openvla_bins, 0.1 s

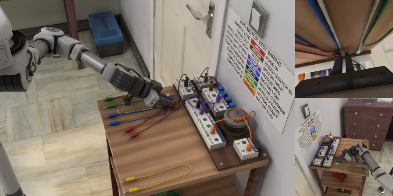R 81 13 1408, 73 32 60, -30 -64 71, 10. Base. Camera 1802, -1 -74 -68

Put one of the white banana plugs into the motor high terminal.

122 125 123 128 128 128 1 128 128 128
